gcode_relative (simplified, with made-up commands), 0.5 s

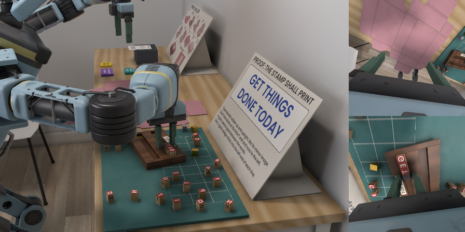R 497 -293 49, 1 0 -100, -100 4 -1, 30. L 519 137 273, 0 0 -100, 0 -100 0, 110. Base. Camera 74 -1271 620, 38 83 -41, 91 -42 1

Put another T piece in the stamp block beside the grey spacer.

T1 G91 G1 X-4.8 Y-36.1 Z22.7 A0.2 B-0.3 C-3.3 S30.4
